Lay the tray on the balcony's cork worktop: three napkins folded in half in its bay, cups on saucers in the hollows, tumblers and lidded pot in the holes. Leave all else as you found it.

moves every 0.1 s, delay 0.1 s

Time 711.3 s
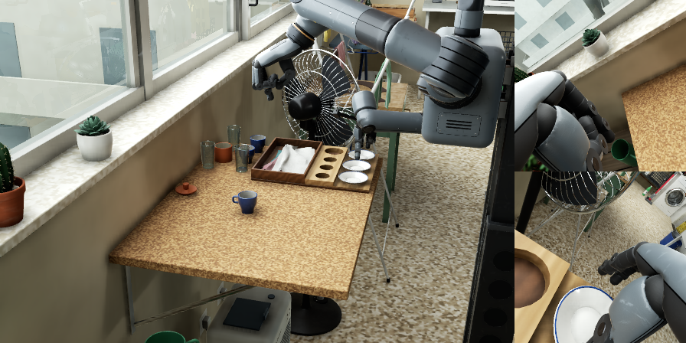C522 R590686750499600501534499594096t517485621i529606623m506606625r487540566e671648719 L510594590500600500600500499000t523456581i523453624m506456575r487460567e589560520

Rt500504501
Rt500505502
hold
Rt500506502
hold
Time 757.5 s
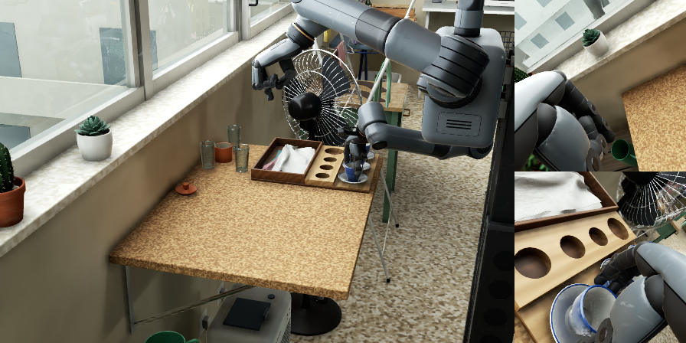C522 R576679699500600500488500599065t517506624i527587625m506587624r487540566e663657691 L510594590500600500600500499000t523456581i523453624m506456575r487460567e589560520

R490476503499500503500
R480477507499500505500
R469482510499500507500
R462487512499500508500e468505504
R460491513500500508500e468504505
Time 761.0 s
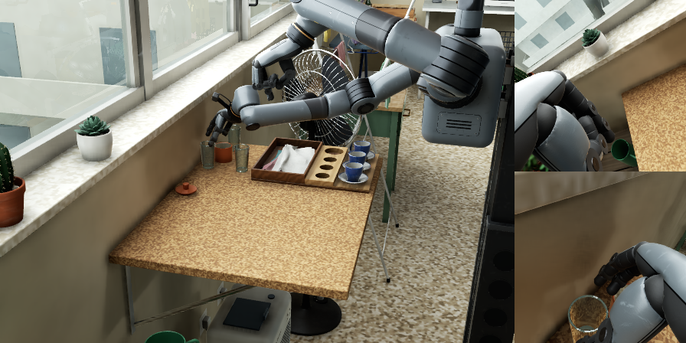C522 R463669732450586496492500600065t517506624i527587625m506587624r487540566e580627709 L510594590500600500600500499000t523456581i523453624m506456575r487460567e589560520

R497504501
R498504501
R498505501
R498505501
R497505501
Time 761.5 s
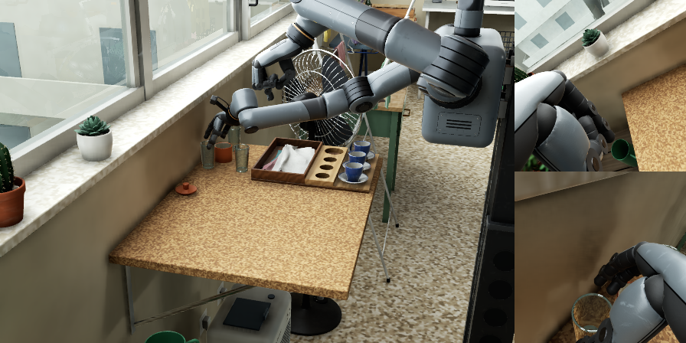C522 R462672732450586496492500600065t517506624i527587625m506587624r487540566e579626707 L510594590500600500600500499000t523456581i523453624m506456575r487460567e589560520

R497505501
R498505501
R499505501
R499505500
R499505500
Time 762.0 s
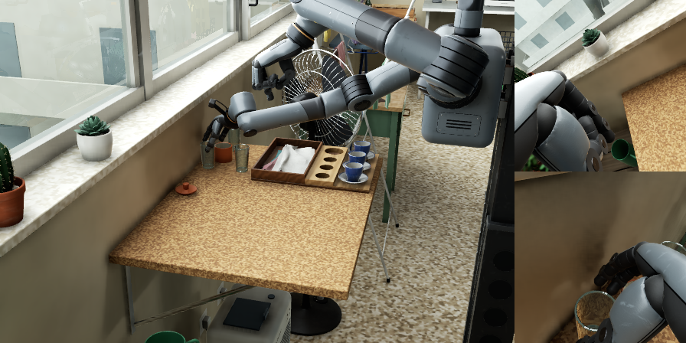C522 R461675733450586496492500600065t517506624i527587625m506587624r487540566e577624705 L510594590500600500600500499000t523456581i523453624m506456575r487460567e589560520

R499505501
R500505500
hold
R500501500
hold
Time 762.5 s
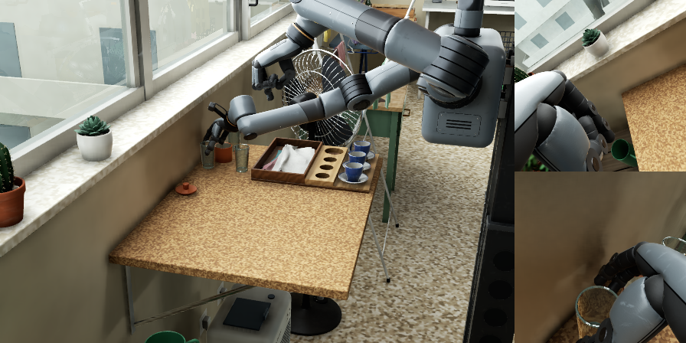C522 R460677733450586496492500600065t517506624i527587625m506587624r487540566e576623704 L510594590500600500600500499000t523456581i523453624m506456575r487460567e589560520

hold
Rt500502500i500497500m500497500
Rt500505500i500495500m500495500
hold
Rt500504500i500495500m500495500
Rt500504500i500495500m500495500
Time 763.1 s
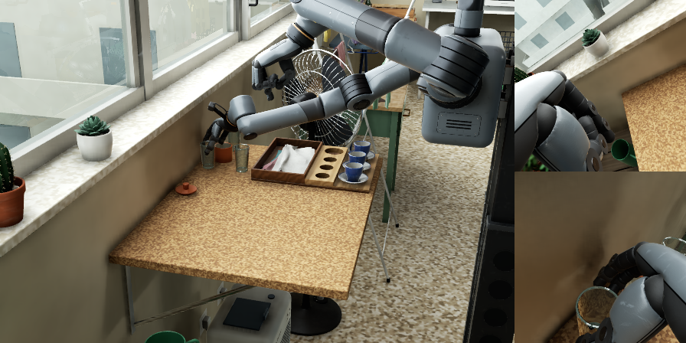C522 R460677733450586496492500600055t517511624i527582625m506582624r487540566e576623704 L510594590500600500600500499000t523456581i523453624m506456575r487460567e589560520

Rt500504500i500495500m500495500
Rt500504500i500495500m500495500
Rt500504500i500495500m500495500
Rt500504500i500495500m500495500
Rt500499500i500495500m500495500
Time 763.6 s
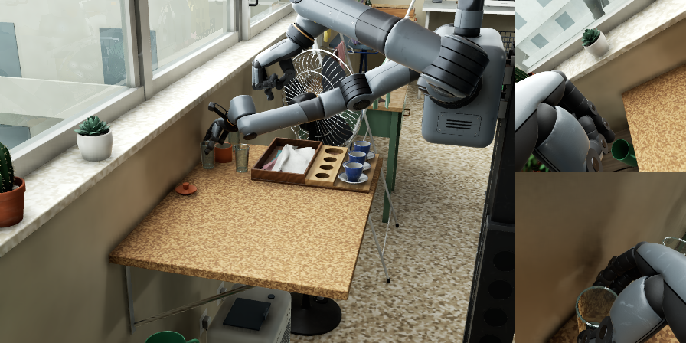C522 R460677733450586496492500600043t517515624i526574625m506575625r487540566e576623704 L510594590500600500600500499000t523456581i523453624m506456575r487460567e589560520

Rt500501500i500499500m500499500
Rt500506499i500498499m500498499r500500499
Rt501513498i500497499m500497499r500500497
Rt501515498i500495499m500495499
Ri500494499r500500497
Ri499492499m500493498r500500497
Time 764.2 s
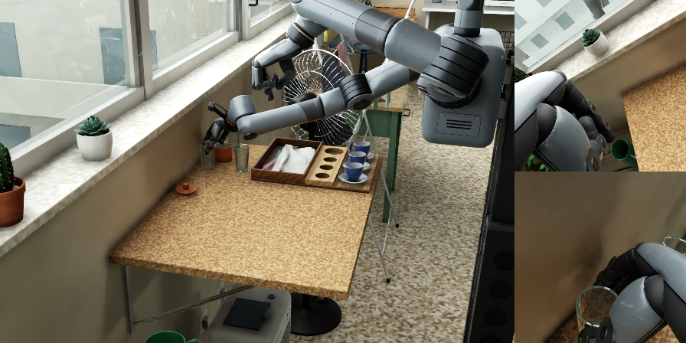C522 R460677733450586496492500600041t517517623i526574624m506575625r487540564e576623704 L510594590500600500600500499000t523456581i523453624m506456575r487460567e589560520

hold
Rt501513498r500500497
hold
R500498500r500500497
R501491499
R502483497
R504477489500501499500r500501498
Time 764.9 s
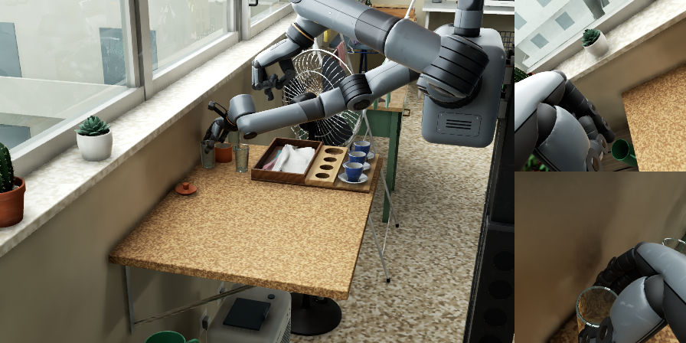C522 R460676733450586496492500600041t517516623i526574625m506574624r487541559e576624704 L510594590500600500600500499000t523456581i523453624m506456575r487460567e589560520

R508474480
R513478472500500500500
R517484470r500502499
R521488469e515516505
R525491469e516516505
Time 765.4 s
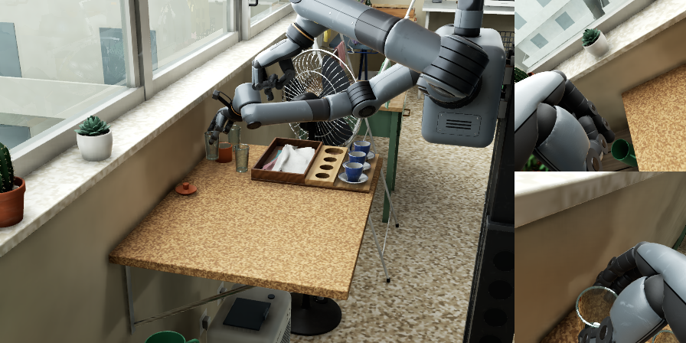C522 R467664720450586496493500600041t517516623i526574625m506574624r486542556e583632707 L510594590500600500600500499000t523456581i523453624m506456575r487460567e589560520

R529494471e519519502
R532496476
R534497482
R535499487
R536500490
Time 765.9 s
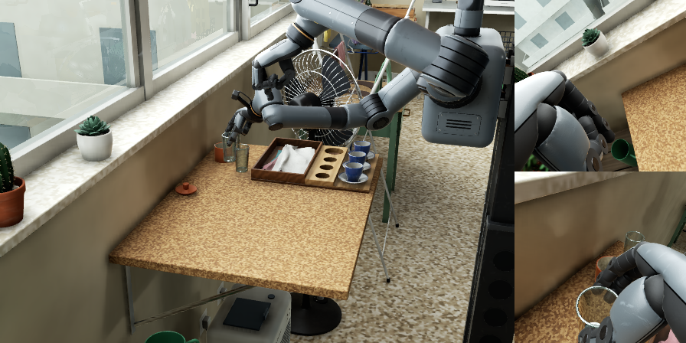C522 R484661708450586496493500600041t517516623i526574625m506574624r486543556e595643709 L510594590500600500600500499000t523456581i523453624m506456575r487460567e589560520

R538500491
R538499492e527515506
R539500492e527513507
R539500493
R539500493
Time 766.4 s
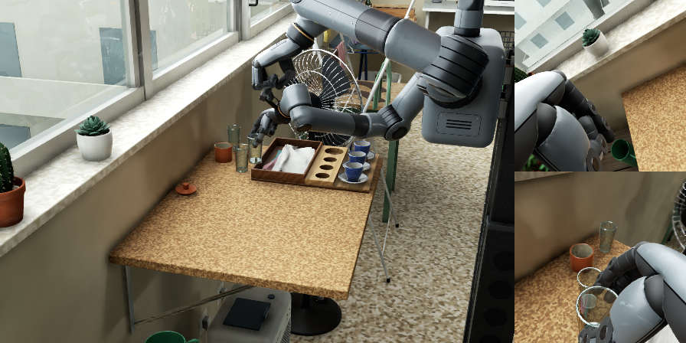C522 R502660704450586496493500600041t517516623i526574625m506574624r486543556e607650711 L510594590500600500600500499000t523456581i523453624m506456575r487460567e589560520

R539500494
R539501495
R539501497e531507506
R539502498e532505507
R539503499e534504506
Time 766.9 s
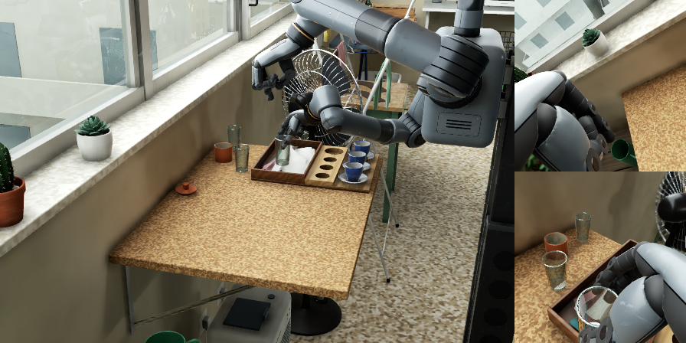C522 R525660702450586496493500600041t517516623i526574625m506574624r486543556e628656713 L510594590500600500600500499000t523456581i523453624m506456575r487460567e589560520

R539503500e536502505
R539504499e537500505
R537506499e536498505
R533509498e534497504
R527511498e529496503
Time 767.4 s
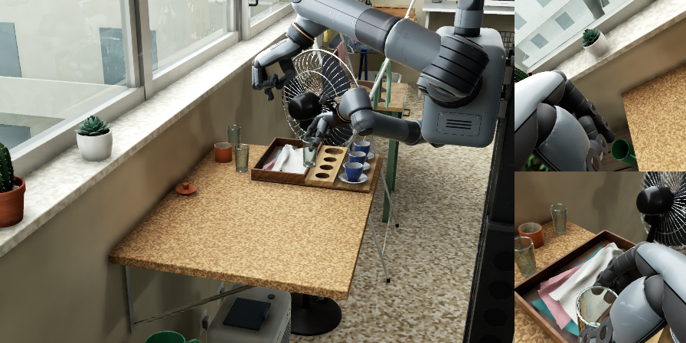C522 R546663701450586496493500600041t517516623i526574625m506574624r486543556e647655716 L510594590500600500600500499000t523456581i523453624m506456575r487460567e589560520

R518512499
R510512500
R503507499
hold
R500500500
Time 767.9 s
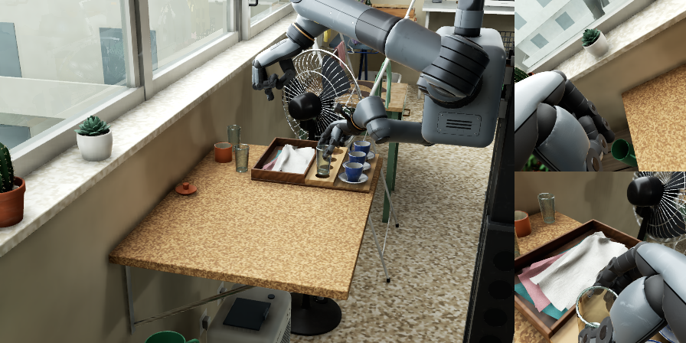C522 R553668701450587497493500600041t517516623i526574625m506574624r486543556e654654717 L510594590500600500600500499000t523456581i523453624m506456575r487460567e589560520

hold
hold
R500502501
R500504503499499500500
R500505502
R500504501
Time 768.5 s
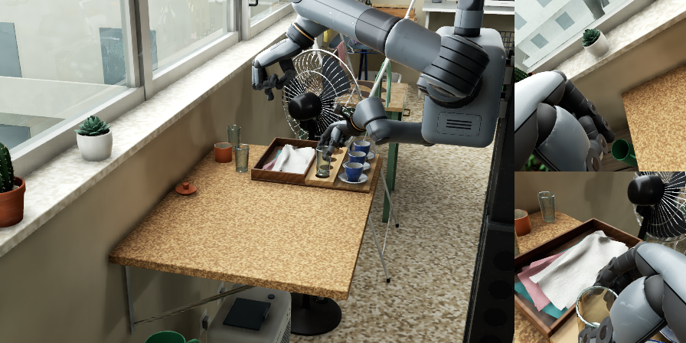C522 R553669701450587496492500600041t517516623i526574625m506574624r486543556e655654717 L510594590500600500600500499000t523456581i523453624m506456575r487460567e589560520

R501504500
R501504500
R500505500
R500505500
R500504500
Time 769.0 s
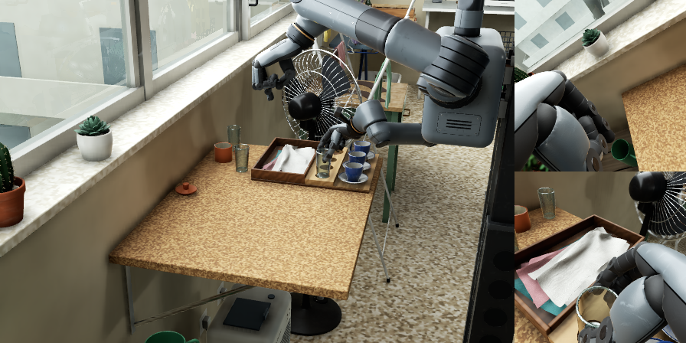C522 R553672702450587495492501600041t517516623i526574625m506574624r486543556e656654717 L510594590500600500600500499000t523456581i523453624m506456575r487460567e589560520

R501504500
R501504500
R500504500
R500503500
R500503500
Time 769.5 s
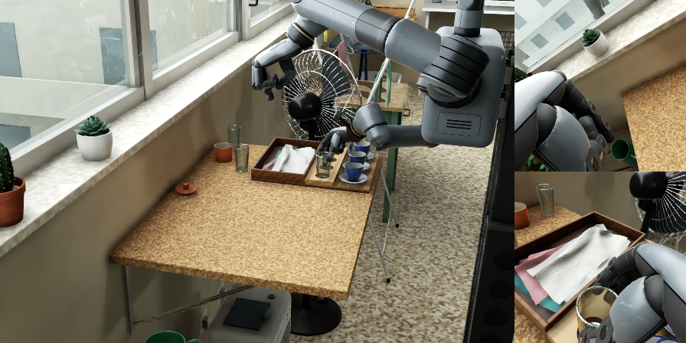C522 R553674702450587495492500600041t517516623i526574625m506574624r486543556e657654717 L510594590500600500600500499000t523456581i523453624m506456575r487460567e589560520

R500503500
R500503500
R500500500
hold
hold
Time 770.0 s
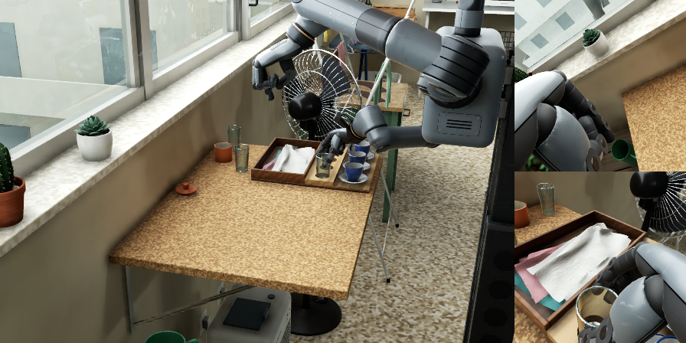C522 R553675702450587495492500600041t517516623i526573625m506574624r486543556e657654717 L510594590500600500600500499000t523456581i523453624m506456575r487460567e589560520

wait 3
Rt501511499i500495499m500495499
Rt500504500i500498500m500498500
Rt500499500i500501500m500501500
Rt500499500
Rt500499500i500502500m500502500
Rt500498500i500503500m500503500
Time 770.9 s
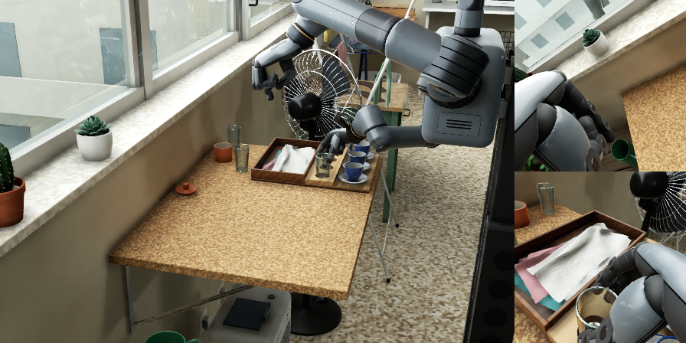C522 R553675702450587495492501600045t517514624i526575625m506575624r486543556e657654717 L510594590500600500600500499000t523456581i523453624m506456575r487460567e589560520

Rt500495500i501506500m500506500r500499501
Rt500491500i501510500m500510500r500499505
Rt500494500i501509500
Rt500497500r500499505
Rr500499505
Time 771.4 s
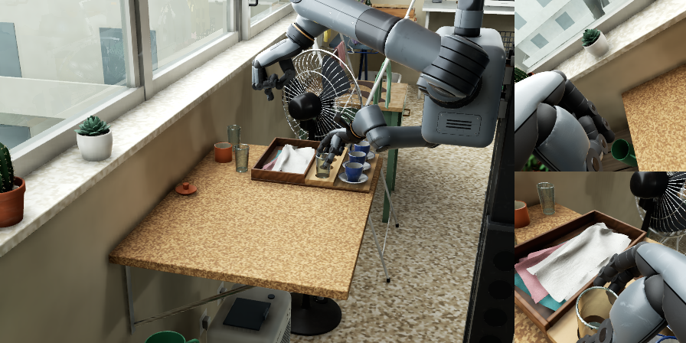C522 R553675702450587495492501600062t517507624i527586625m506586624r487542561e657654717 L510594590500600500600500499000t523456581i523453624m506456575r487460567e589560520

Rr500499505
Rt500501500r500499504
hold
hold
R501490500r500500501
R500481500501500499500
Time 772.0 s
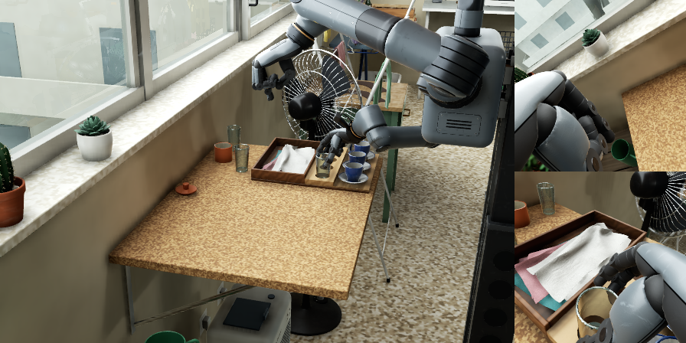C522 R553675702450587495492501600062t517507624i527586625m506586624r487540566e657654717 L510594590500600500600500499000t523456581i523453624m506456575r487460567e589560520

R491475503501497497500
R481474508501494494500
R472481511502491492500e464501509
R467490512502490492500e463498512
R466495513502490492500e465496511
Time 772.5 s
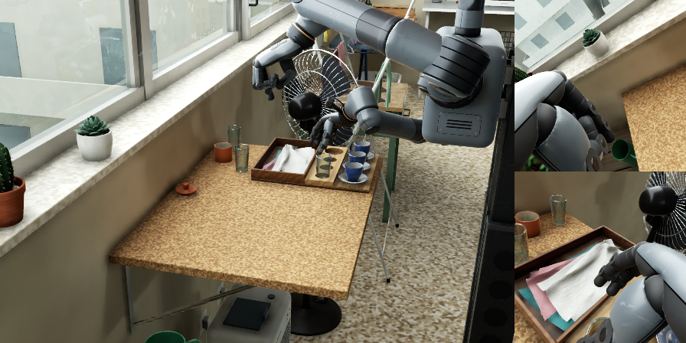C522 R544663705459591493482499598062t517507624i527586625m506586624r487541567e642654720 L510594590500600500600500499000t523456581i523453624m506456575r487460567e589560520

R465496513502490492500e466495510
R465497513502489493500e467493510
R465498513502489493500e468491510
R466499513503490493500e470489510
R466500514504489494500
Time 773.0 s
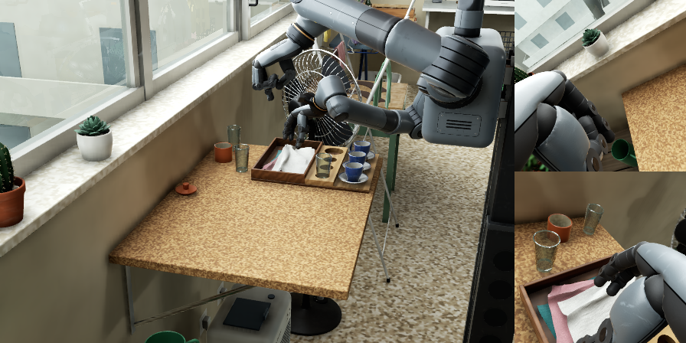C522 R526662711475596490463500593062t517507624i527586625m506586624r487541567e623650725 L510594590500600500600500499000t523456581i523453624m506456575r487460567e589560520

R467501514504489494500
R467501513504489494500
R467501512504489494500
R466501512504489494500
R466502513503490494500
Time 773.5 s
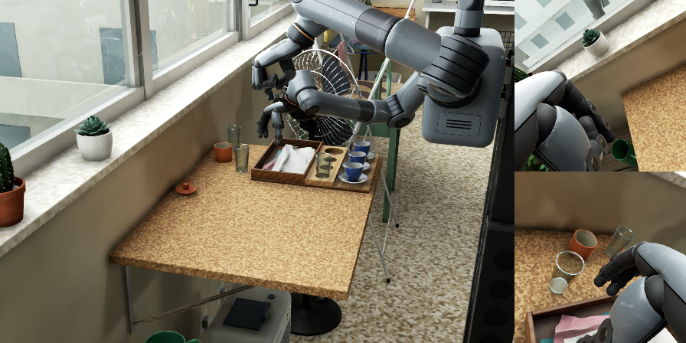C522 R508663718489599494444499583062t517507624i527586625m506586624r487541567e608642728 L510594590500600500600500499000t523456581i523453624m506456575r487460567e589560520

R466504513504490494500e473481504
R469508512504491496500e476482502
R472511511503493497500
R479512507502495498500
R486510505502497499500
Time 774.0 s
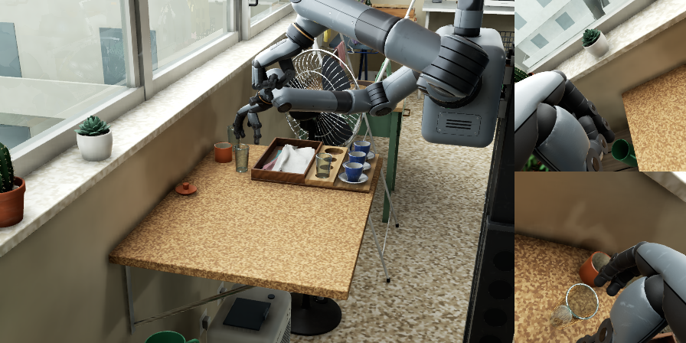C522 R491666725500600499432501573062t517507624i527586625m506586624r487541567e595634727 L510594590500600500600500499000t523456581i523453624m506456575r487460567e589560520

R493507503
hold
hold
hold
R500501500
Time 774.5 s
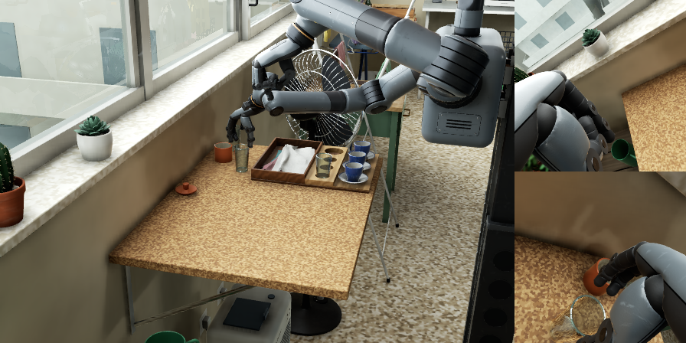C522 R488669726500600500430500572062t517507624i527586625m506586624r487541567e594633726 L510594590500600500600500499000t523456581i523453624m506456575r487460567e589560520

R500503499
R500505499500499501500
R500506500
R500506500
R500506500
